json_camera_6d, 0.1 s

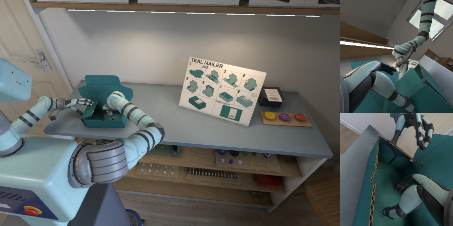R -350 24 1121, 1 70 71, -77 -45 45, 51, tips 12 7 104, 18 69 105, 4 73 105. L -455 -19 1057, 73 43 53, -68 58 46, 81, tips 13 10 104, 18 -89 104, 3 -90 105. Base. Camera 820, -1 -71 -71
{"right": {"position": [-0.350, 0.024, 1.121], "rotation": [-0.640, 0.548, -0.538, -0.768, -0.451, 0.454], "gripper": 0.051, "thumb": [0.012, 0.007, 0.104], "index": [0.018, 0.069, 0.105], "middle": [0.004, 0.073, 0.105]}, "left": {"position": [-0.455, -0.019, 1.057], "rotation": [0.109, 0.695, -0.711, -0.678, 0.575, 0.458], "gripper": 0.081, "thumb": [0.013, 0.010, 0.104], "index": [0.018, -0.089, 0.104], "middle": [0.003, -0.090, 0.105]}, "base": [0.000, 0.000, 0.000]}

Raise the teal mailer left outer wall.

{"right": {"position": [-0.348, 0.032, 1.130], "rotation": [-0.641, 0.547, -0.538, -0.767, -0.447, 0.459], "gripper": 0.054, "thumb": [0.013, 0.007, 0.105], "index": [0.018, 0.073, 0.106], "middle": [0.004, 0.073, 0.105]}, "left": {"position": [-0.446, -0.016, 1.059], "rotation": [0.077, 0.696, -0.714, -0.683, 0.559, 0.470], "gripper": 0.081, "thumb": [0.015, 0.007, 0.105], "index": [0.018, -0.089, 0.104], "middle": [0.003, -0.090, 0.105]}, "base": [0.000, 0.000, 0.000]}
